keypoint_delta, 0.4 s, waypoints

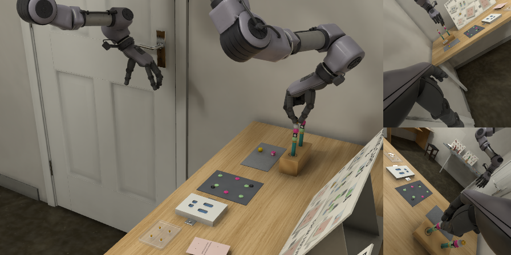R 307 531 1197, 0 100 0, -95 0 31, 0, tips 15 39 124, 21 54 125, 5 55 125, -12 41 59, -27 39 54. L -177 563 1566, 0 100 0, -94 0 35, 96, tips 15 12 123, 26 -105 124, 5 -106 125, -16 -106 122, -40 -102 103. Base. Camera 699, 0 42 91, 100 -1 0

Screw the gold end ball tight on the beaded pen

R499501499493500496508500504t499508498i500497499m500496498r500501499l500501499 L500500500 B500500500
